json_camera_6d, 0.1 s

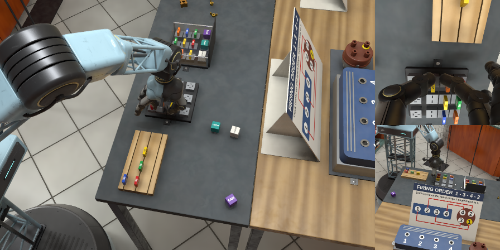R -71 -55 1320, -1 50 87, -98 -17 9, 6, tips 0 -15 174, 30 95 176, 0 13 177, -30 99 175. Camera 1177, -5 -52 -85
{"arm": {"position": [-0.071, -0.055, 1.320], "rotation": [-0.192, 0.848, -0.494, -0.981, -0.171, 0.087], "gripper": 0.006, "thumb": [0.000, -0.015, 0.174], "index": [0.030, 0.095, 0.176], "middle": [0.000, 0.013, 0.177], "ring": [-0.030, 0.099, 0.175]}}

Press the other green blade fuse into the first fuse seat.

{"arm": {"position": [-0.093, -0.014, 1.291], "rotation": [-0.191, 0.848, -0.495, -0.981, -0.172, 0.084], "gripper": 0.011, "thumb": [0.000, -0.018, 0.175], "index": [0.030, 0.114, 0.165], "middle": [0.000, 0.016, 0.178], "ring": [-0.030, 0.113, 0.166]}}
